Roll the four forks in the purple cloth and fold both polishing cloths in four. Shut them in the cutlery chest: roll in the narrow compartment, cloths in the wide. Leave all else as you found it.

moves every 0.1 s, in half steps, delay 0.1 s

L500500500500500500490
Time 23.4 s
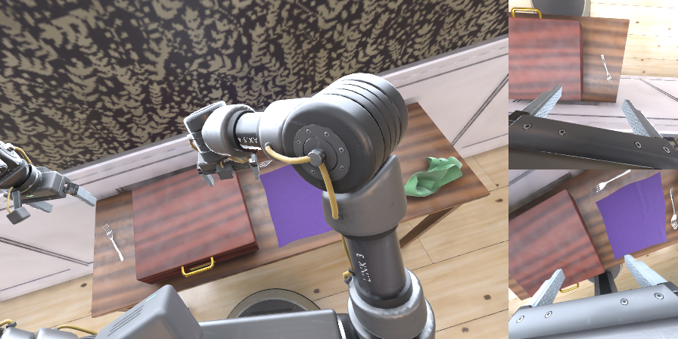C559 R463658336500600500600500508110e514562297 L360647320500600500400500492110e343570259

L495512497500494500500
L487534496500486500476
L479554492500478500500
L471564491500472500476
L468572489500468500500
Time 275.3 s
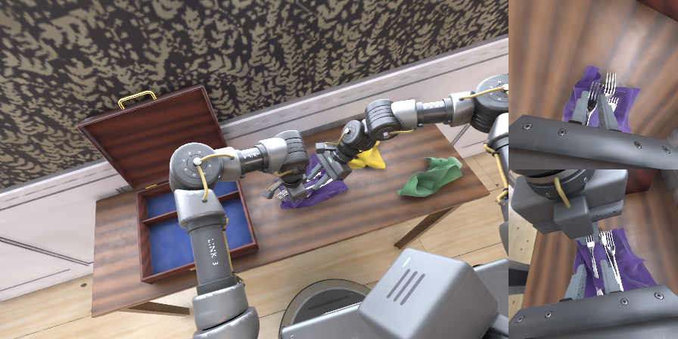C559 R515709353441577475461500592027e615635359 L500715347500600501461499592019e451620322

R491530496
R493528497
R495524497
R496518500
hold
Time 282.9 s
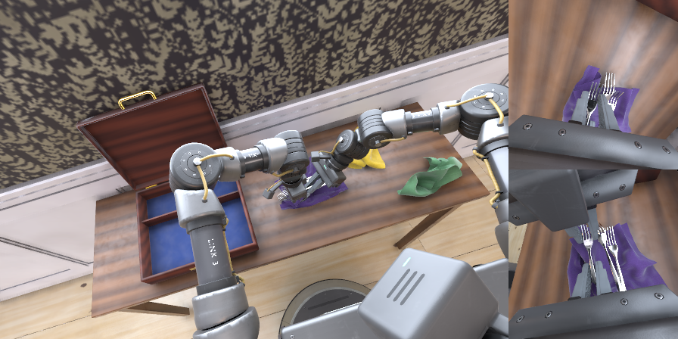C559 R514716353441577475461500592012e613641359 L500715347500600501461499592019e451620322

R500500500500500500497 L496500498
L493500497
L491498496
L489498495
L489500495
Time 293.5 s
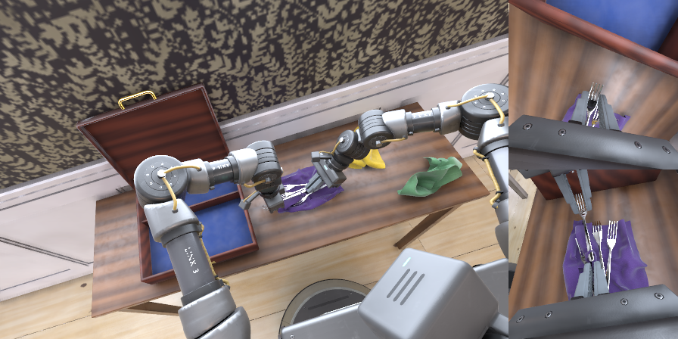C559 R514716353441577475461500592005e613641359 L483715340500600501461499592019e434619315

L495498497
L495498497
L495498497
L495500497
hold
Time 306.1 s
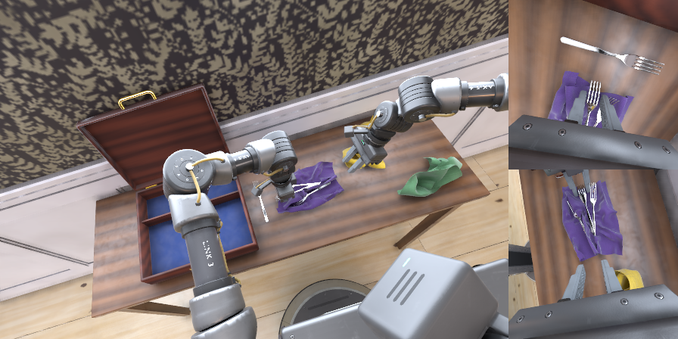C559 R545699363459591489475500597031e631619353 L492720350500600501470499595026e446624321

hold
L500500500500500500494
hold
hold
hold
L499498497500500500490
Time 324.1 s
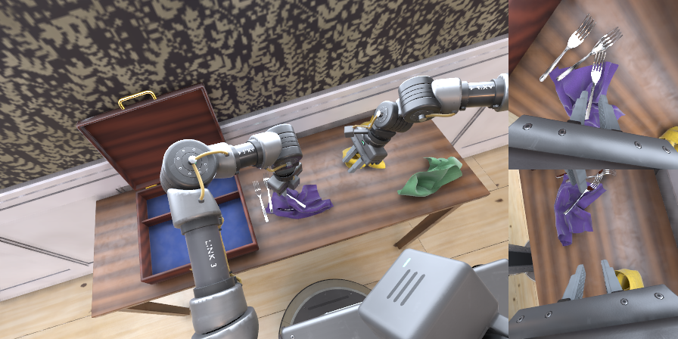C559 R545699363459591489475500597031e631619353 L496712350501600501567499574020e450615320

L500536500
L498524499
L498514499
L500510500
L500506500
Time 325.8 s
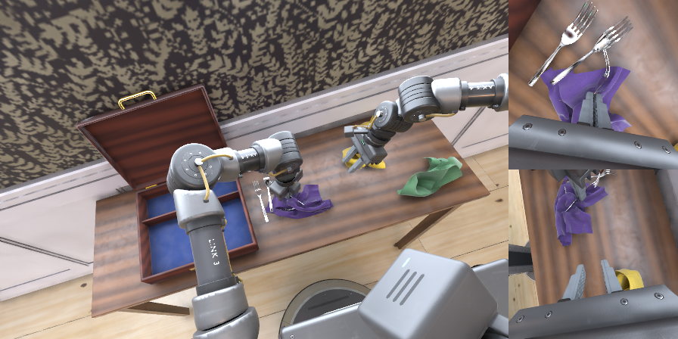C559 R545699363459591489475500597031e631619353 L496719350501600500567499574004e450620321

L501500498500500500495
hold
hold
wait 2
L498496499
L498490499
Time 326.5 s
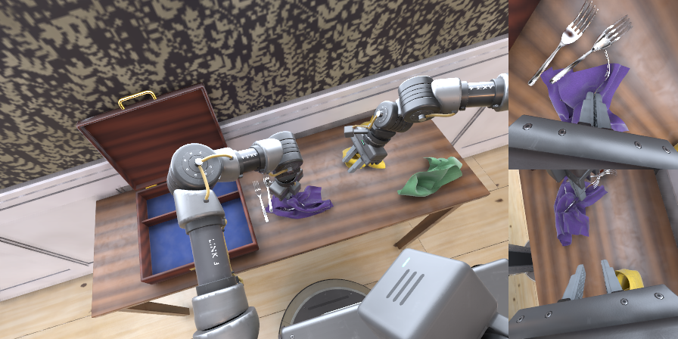C559 R545699363459591489475500597031e631619353 L496719350501600500567499574002e450620321

L500480500
L500474500
L500468500
L500466500
L500466500
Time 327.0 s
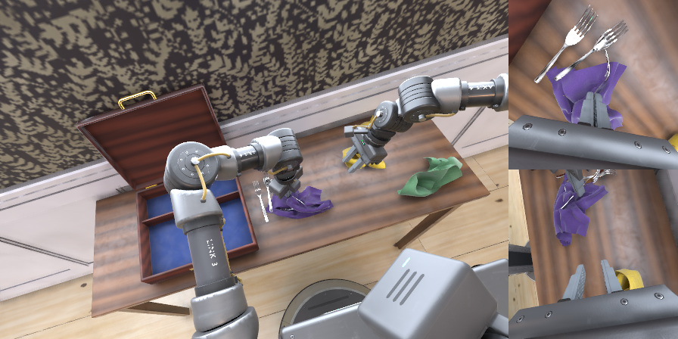C559 R545699363459591489475500597031e631619353 L496714350501600501567499574002e449615320

L500468500
L500472500
L500478500
L500486500
hold
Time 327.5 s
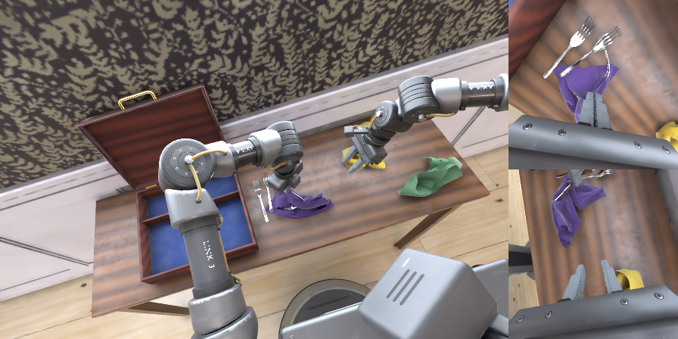C559 R545699363459591489475500597031e631619353 L496707350501600500567499574002e449611319

hold
hold
hold
hold
hold
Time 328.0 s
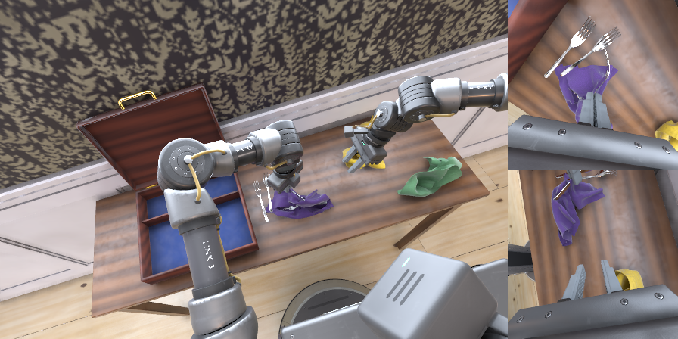C559 R545699363459591489475500597031e631619353 L496706350501600500567499574002e449611319

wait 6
L503502508
L507502519
L509502527
L511504532
L511504532
L511506532
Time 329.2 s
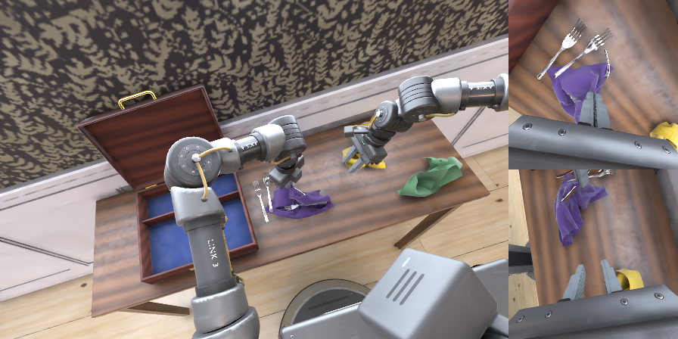C559 R545699363459591489475500597031e631619353 L498707356501600500567499574002e454613321

L509508533
L510512534
L511518536
L511522536
L507524532
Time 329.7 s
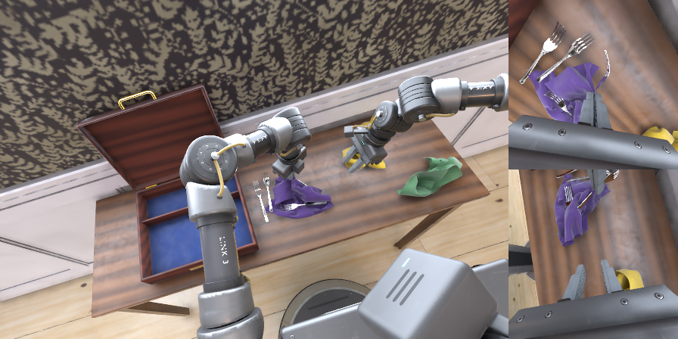C559 R545699363459591489475500597031e631619353 L501710364501600500567499574002e462617323

L508522526
L505520518
L504518515
L501516512
L502516510
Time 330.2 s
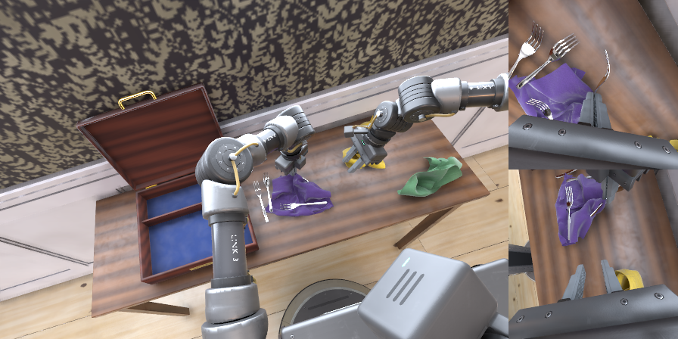C559 R545699363459591489475500597031e631619353 L502716370501600500567499574002e466622325

L501514507
L501512507
hold
hold
hold
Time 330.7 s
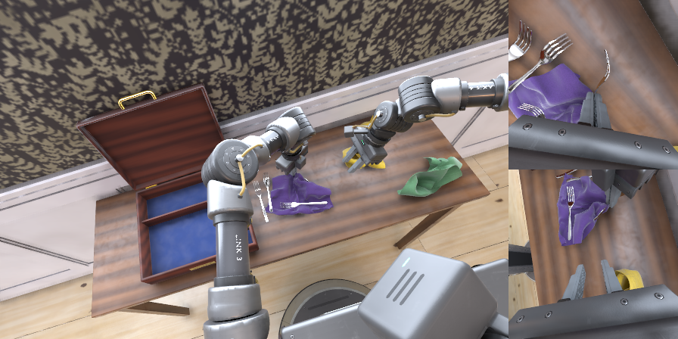C559 R545699363459591489475500597031e631619353 L502719372501600500567499574002e468624325

hold
L502502501
L503506504
L504508506
L504506506500500500510
L505502504500500500505
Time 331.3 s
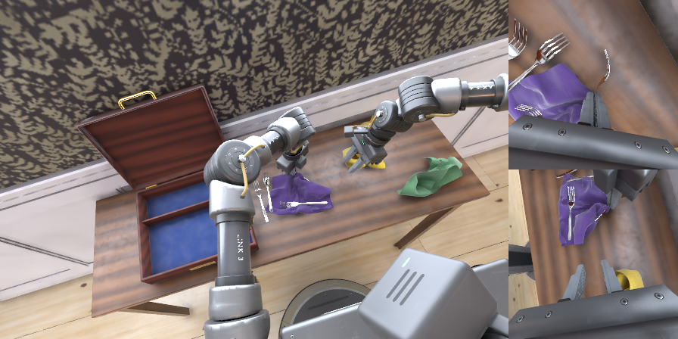C559 R545699363459591489475500597031e631619353 L503720373501600500567499574002e469625325

L505500504500500500512
L505500504
L505500504500500500517
L503500504
L503500504500500500505
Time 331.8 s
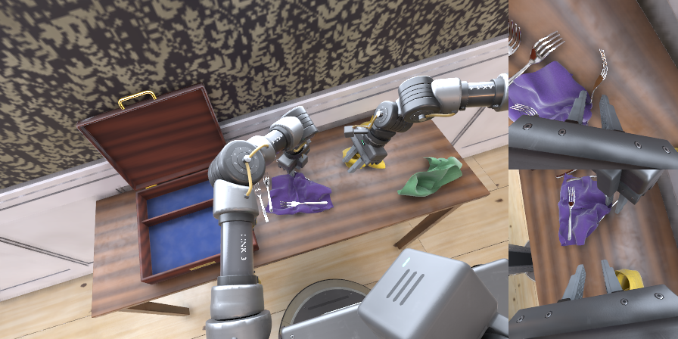C559 R545699363459591489475500597031e631619353 L504720374501600500567499574025e471626326

hold
L502498501
L502494501
L502486501
L500476500e504476497
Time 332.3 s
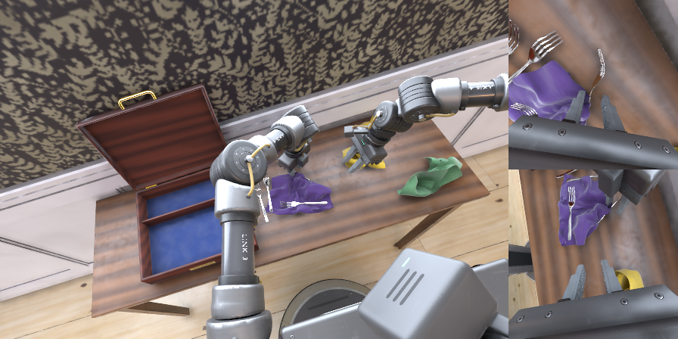C559 R545699363459591489475500597031e631619353 L504719374501600500567499574030e472625326

L498470499
L500466500
L500466500
L501468494500496500500
L501468485500490500500
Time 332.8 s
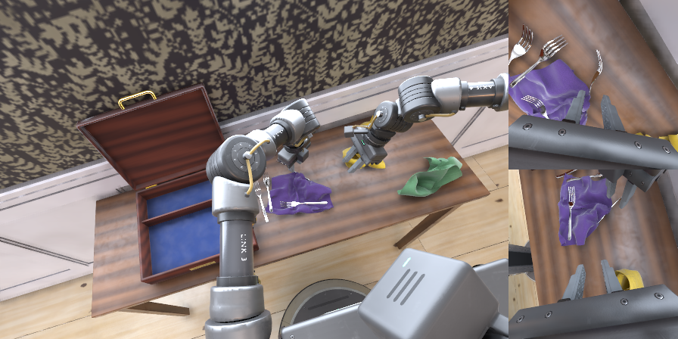C559 R545699363459591489475500597031e631619353 L504711374501600500566499575030e472619325

L502468472500482500500
L500468462500474500500
L502470454500470500500
L502472450500466500500
L505480449500466500500
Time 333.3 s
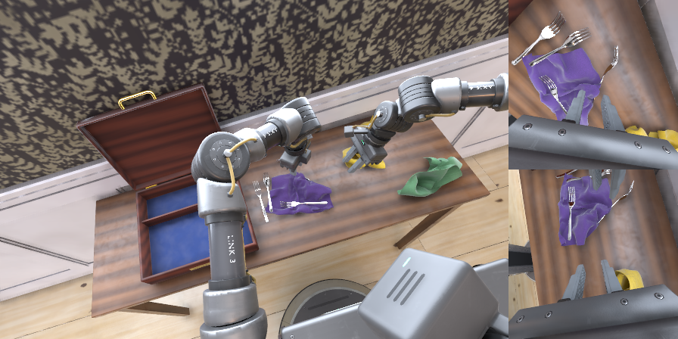C559 R545699363459591489475500597031e631619353 L505703365501600501548499588030e463613323

L504486451498466499500
L505494453498468499500
L505500453498470499497e483492494
L505504453499470502500e487490494
L503502453499468502500e487496496
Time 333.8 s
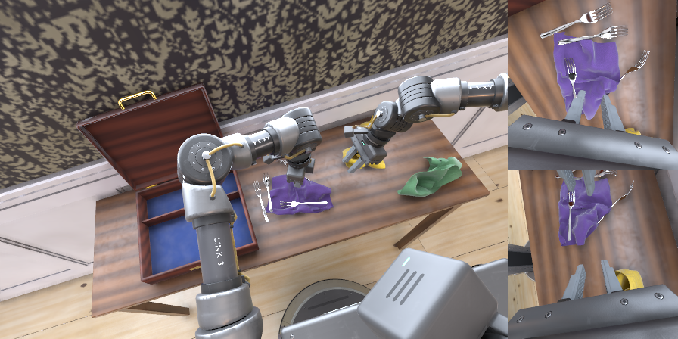C559 R545699363459591489475500597031e631619353 L506702353500600501522499598027e457612321

L505502453500470500500e487494496
L503504457498472499500e492486494
L502504463498476499500e495488496
L503504470498480499500
L503500484500488500500
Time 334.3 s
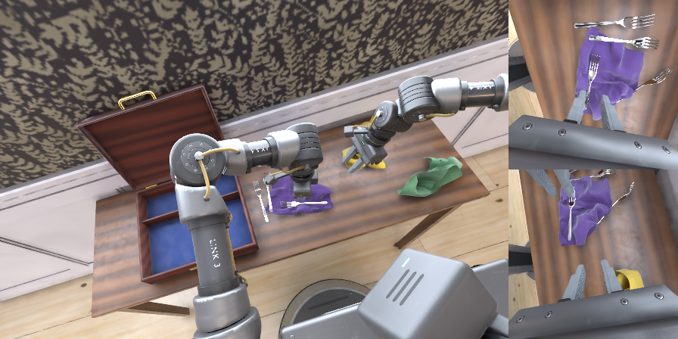C559 R545699363459591489475500597031e631619353 L507703343500600501499499600027e455610320

L501500494
hold
hold
L523516498500502500495
L545530499500504500492
L554542499500506500500
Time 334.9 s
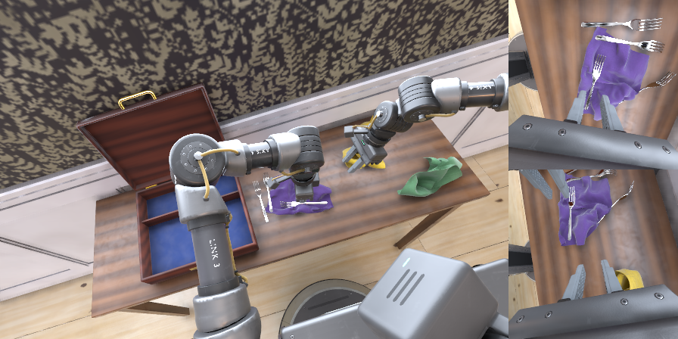C559 R545699363459591489475500597031e631619353 L510705342500600501498499600027e459612322

L545546499
L526552497
L509550500
L500540500
L500524500
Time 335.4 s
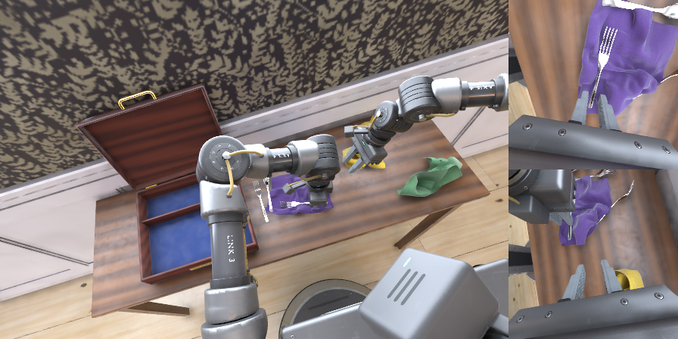C559 R545699363459591489475500597031e631619353 L518717342500600501500499600019e465621325

L500514500
L500510500
L498508499
L498508499
hold
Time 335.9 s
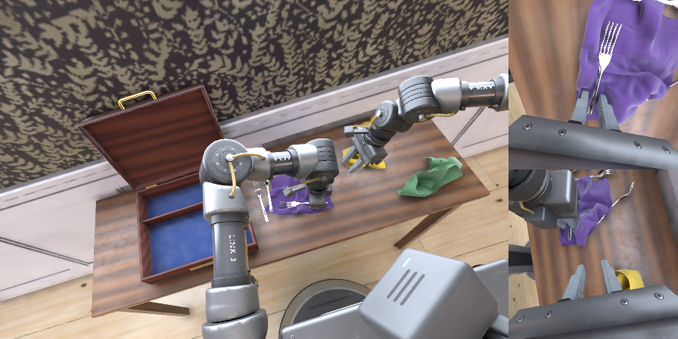C559 R545699363459591489475500597031e631619353 L517720342500600501500499600019e465624325

hold
hold
L500500500500502500493
L499500502500502500490
L499500502500500500490
L500500500500498500492
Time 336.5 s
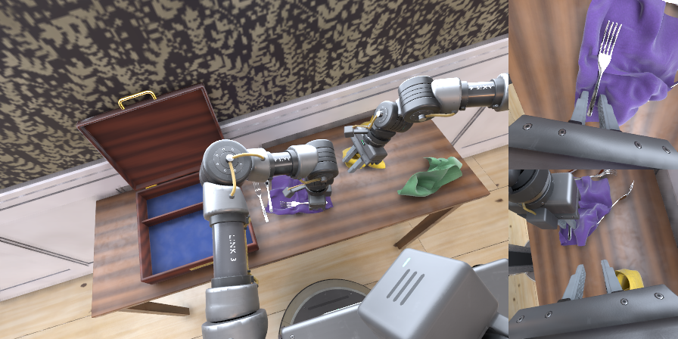C559 R545699363459591489475500597031e631619353 L517720342500600501501499600009e465624325

L500500500500500500497
hold
hold
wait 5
L500496500
L500490500
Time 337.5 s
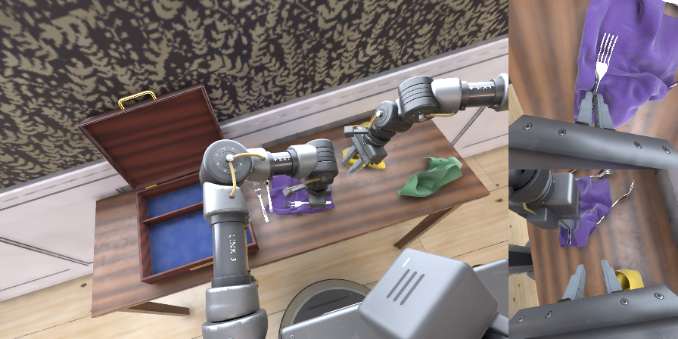C559 R545699363459591489475500597031e631619353 L517720342500600501500499600006e465624325

L500482500
L501474498
L501468498e498472495
L500462500e499466493
L500460500
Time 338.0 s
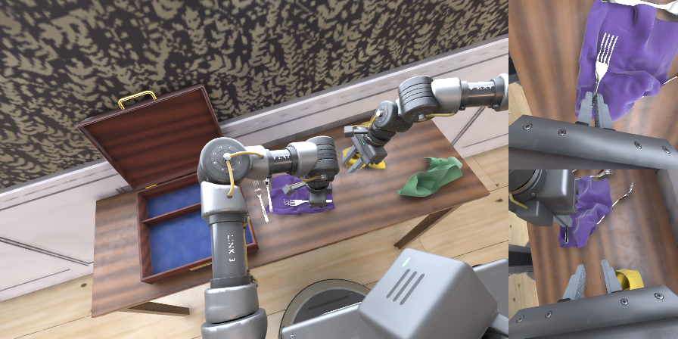C559 R545699363459591489475500597031e631619353 L517715342500600501500499600006e465618324

L500458500
L498464499
L498470499
L500480500
hold
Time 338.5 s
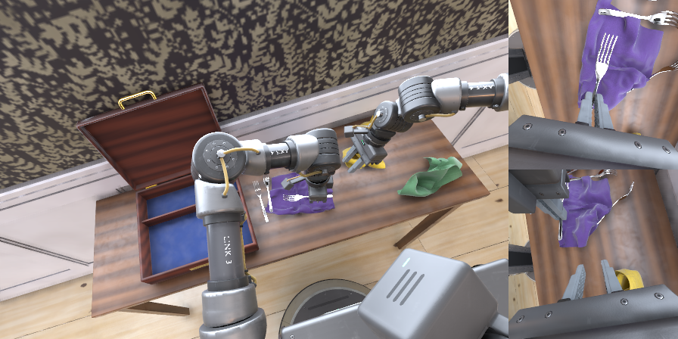C559 R545699363459591489475500597031e631619353 L517706342500600501500499600006e464613322

hold
hold
L494500499500508500500
L486498498500516500500
L479498497500522500500
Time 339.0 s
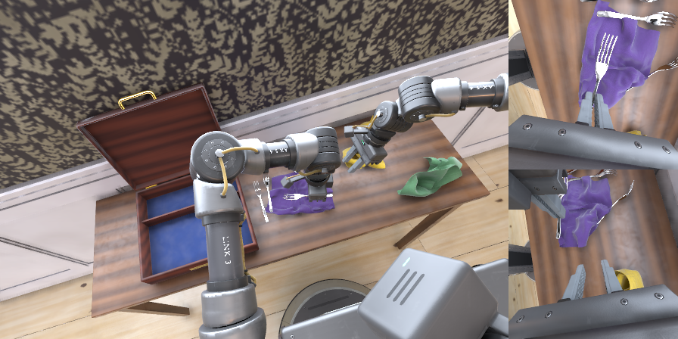C559 R545699363459591489475500597031e631619353 L516705342500600501506499600006e463612322

L478498496500524500500
L476498495500526500500
L475498497500528500500
L473498496500530500500
L473498496500530500500
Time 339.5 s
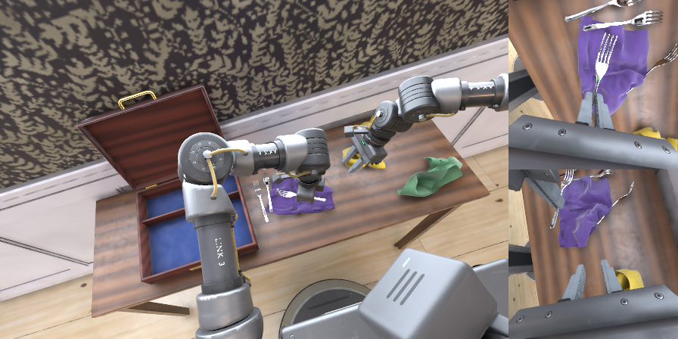C559 R545699363459591489475500597031e631619353 L510705341500600501529499596006e457610321

L471498495500530500500e482486491
L470498497500532500500
L470498497500532500500
L470500497500532500500
L469500496499532502500
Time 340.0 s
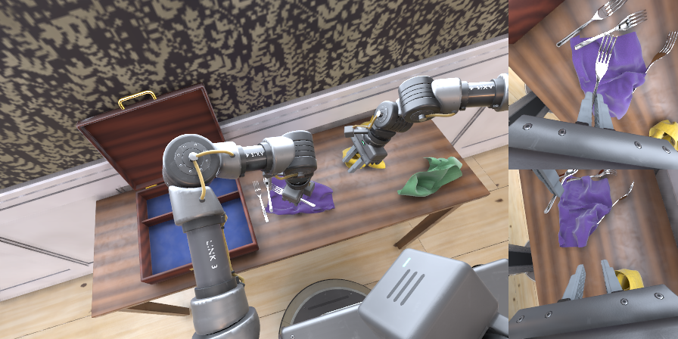C559 R545699363459591489475500597031e631619353 L503705340501600501554499584006e452608318

L469498496499530502500
L468498498500530500500
L466500497500532500500
L463502498500534500500
L462502500500536500500
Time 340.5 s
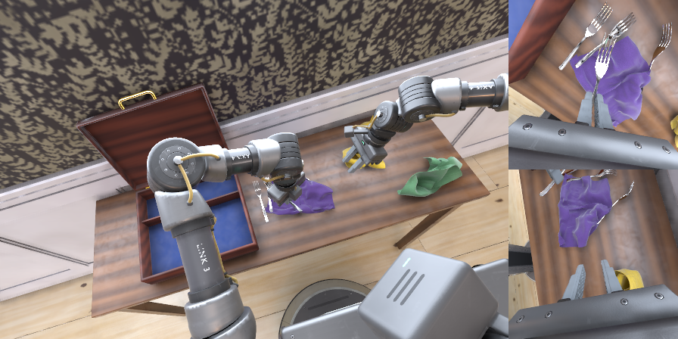C559 R545699363459591489475500597031e631619353 L495705339500600500575499566006e445607316

L462502502500538500500
L460502501500538500500
L460504501500536500500e476490486
L460506501500534500500
L462506500500530500500
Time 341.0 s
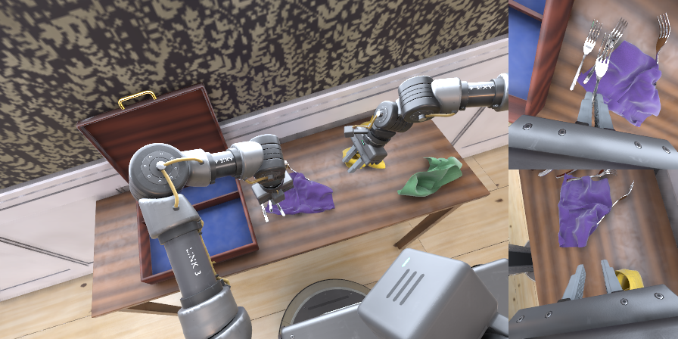C559 R545699363459591489475500597031e631619353 L485706340501600500592499539006e438605313

L462508500500524500500
L468508498500516500500
L470512497500512500500
L478524496
L482538496
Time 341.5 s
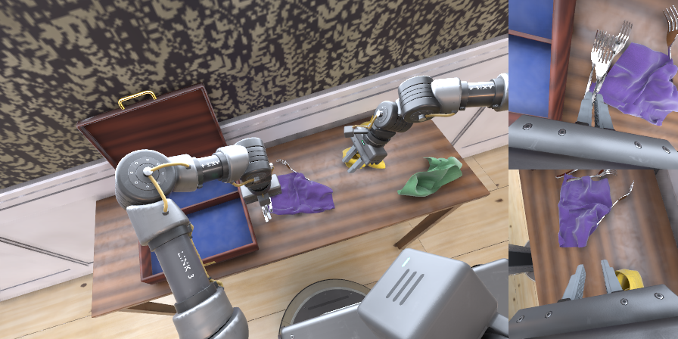C559 R545699363459591489475500597031e631619353 L477709339501600500597499525006e432607310

L488540497
L494532499
L500522500
L501516498
L500508500
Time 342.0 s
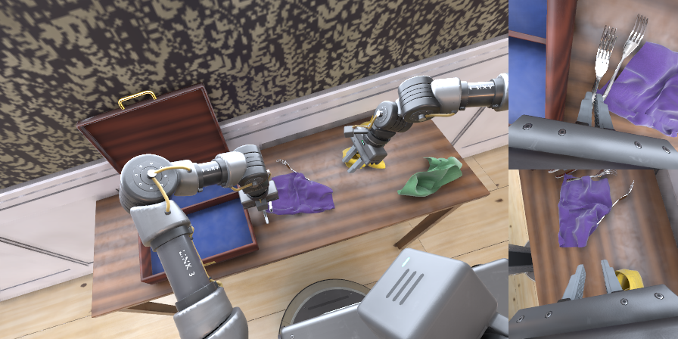C559 R545699363459591489475500597031e631619353 L475716339501600500597499525006e431613312

L500504500
hold
hold
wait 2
L498500508
L496502513
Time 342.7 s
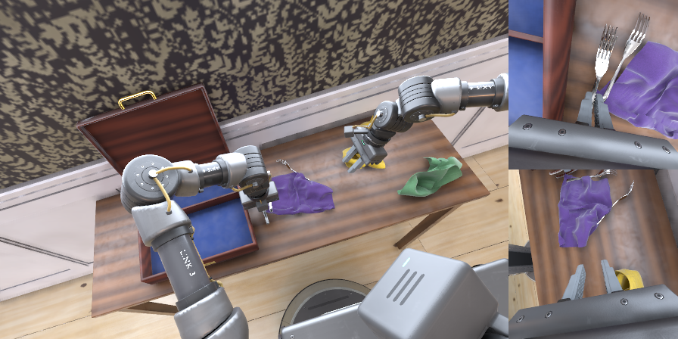C559 R545699363459591489475500597031e631619353 L475717339501600500597499526006e431613312

L495504515
L496506513
L498506508
L500508504
L500506500
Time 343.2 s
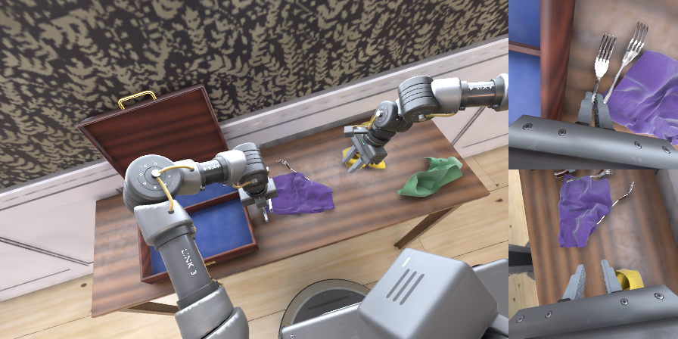C559 R545699363459591489475500597031e631619353 L474719342501600500597499526006e432615313

L500506500
hold
L500502500
hold
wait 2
L500502500
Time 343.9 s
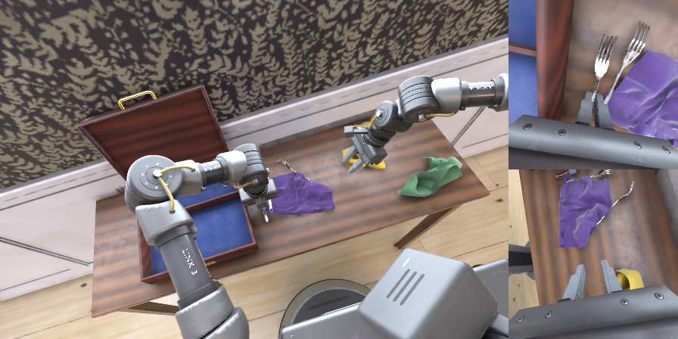C559 R545699363459591489475500597031e631619353 L474719342501600500597499526006e432615313

hold
L500500500500500500503
hold
L501500498500500500507
hold
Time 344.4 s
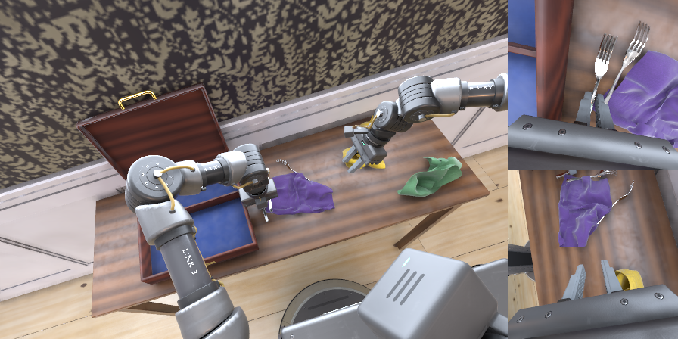C559 R545699363459591489475500597031e631619353 L474720342501600500597499526013e432615313

L500498500
L500486500
L500474500
L500462500e503466490
L502454501500500500505
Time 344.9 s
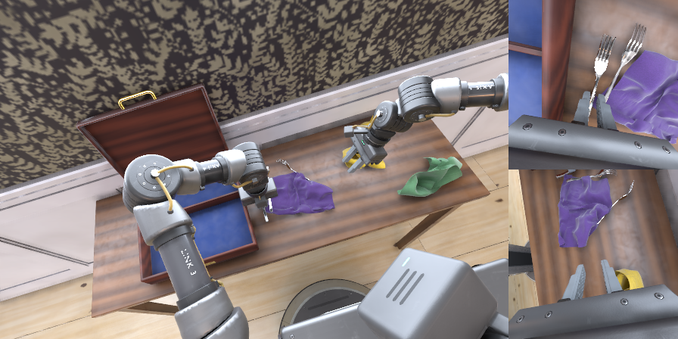C559 R545699363459591489475500597031e631619353 L474715342501600500597499525013e432612312

L512456512500494500500
L527464526500488500511
L547468549500480500500
L561472562499474502505
L568478570500470500500
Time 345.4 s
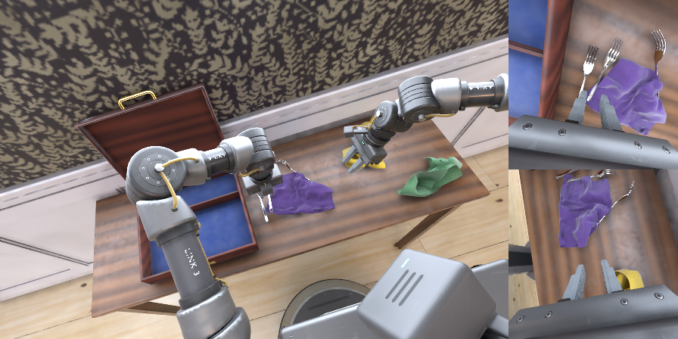C559 R545699363459591489475500597031e631619353 L482706351501600500593499537029e441607315

L566484570500470500504
L560492564500470500500
L553500556500472500504
L550504553500472500500
L546506551502472501500
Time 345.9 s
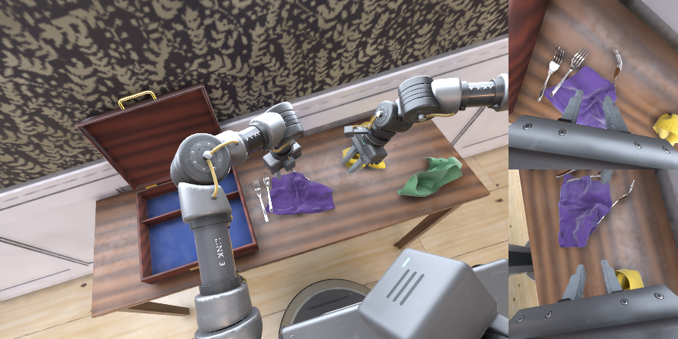C559 R545699363459591489475500597031e631619353 L497704366501600499580500560037e460612322

L540504546502476501500
L531504537503480499500
L518502522
L505502507500496500503
hold
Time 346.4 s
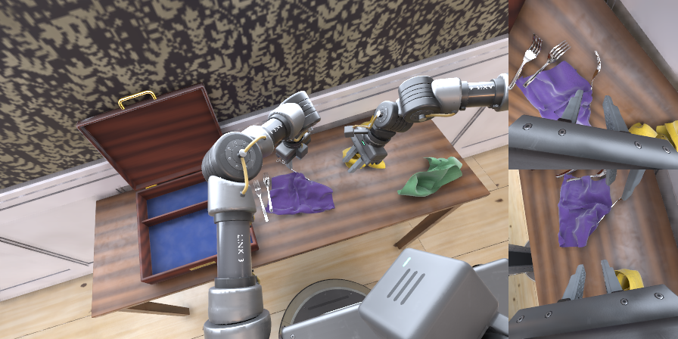C559 R545699363459591489475500597031e631619353 L504705374501600500571499570037e471616324

hold
hold
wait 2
R493504483502502492500 L496502505505498504496
R483510465503506484500e455478510 L492504512511496510491
R475514450503508479500 L488506516515494516500
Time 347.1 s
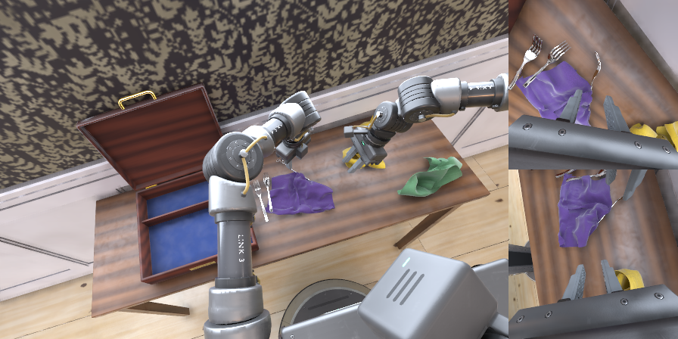C559 R544700361462592490476500597031e627617354 L503706375498600502570500571040e472616324

R473516445503508475500 L485506517516492517491
R472516442504508473500 L487508518516492517500
R472518442504508473500 L486510520516492517500
R473520445505508476500 L485512517514494513500
R472524451504506478500 L487512514509496509500
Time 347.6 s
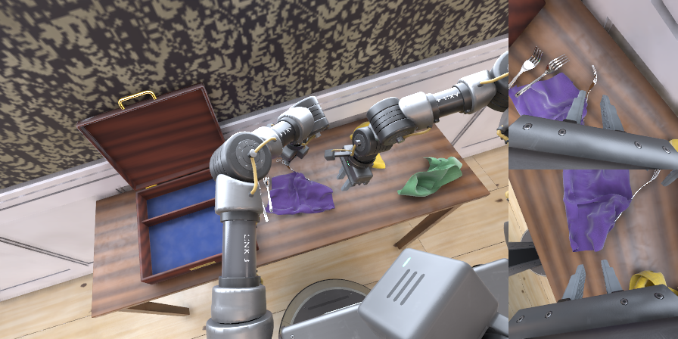C559 R538704347482598495483501599031e605613356 L500708379484598514566500575028e476617324

R472530456504502478500 L489516510505498504500
R472536462505500480500 L491522509502500501497
R474536470503500484500 L491528509500500500500
R479534479503500488500e435512493 L492530507
R488528488 L496528505e496528505
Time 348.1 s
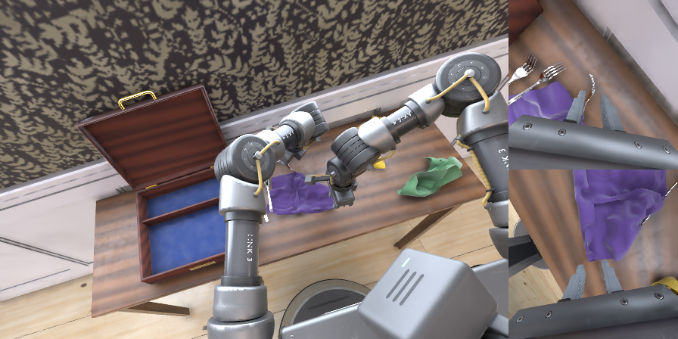C559 R531712337498600500485500599031e582615355 L497713382481597517565499576025e477622325

R496522494 L496524503
R500516500 L496522503
R502512501 L496520505
R502510501 L498518504
R500508500 L498514504
